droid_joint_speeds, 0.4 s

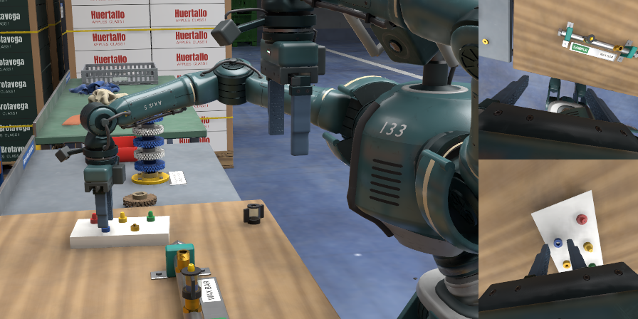R joints 107 44 -121 68 -72 79 -149, 562 -359 55, -1 -1 -100, -21 -98 1, 34. L joints 153 42 -109 109 -40 100 -117, 311 167 329, 0 0 -100, 0 -100 0, 110. Torso joints 342. Base. Camera 520 991 512, -17 -95 -25, -98 18 -1

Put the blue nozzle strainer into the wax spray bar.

[-0.06, -0.01, 0.00, -0.01, -0.02, -0.06, 0.00, 0.69, 0.00, 0.00, 0.00, 0.00, 0.00, 0.00, 0.00, 0.00, 0.000, 0.000, 0.000, 0.000]
